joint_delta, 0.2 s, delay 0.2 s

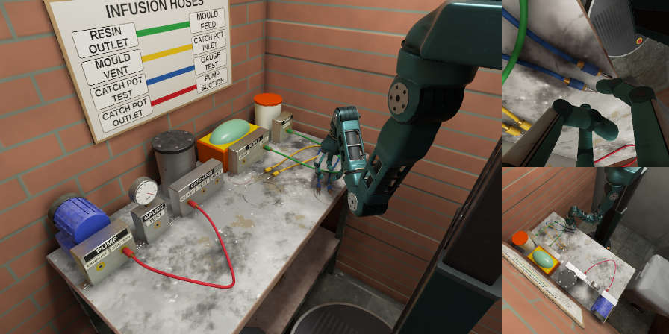R joints 40 6 128 -5 -107 -162, 324 -191 67, -4 23 -97, -50 84 22, 37, tips 0 30 106, 22 13 152, -22 13 152. Torso joints 710. Base. Camera -16 649 705, 53 -63 -57, -77 -64 0

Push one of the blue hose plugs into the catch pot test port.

R535516478539491450499i500500500m500500500 B500500500
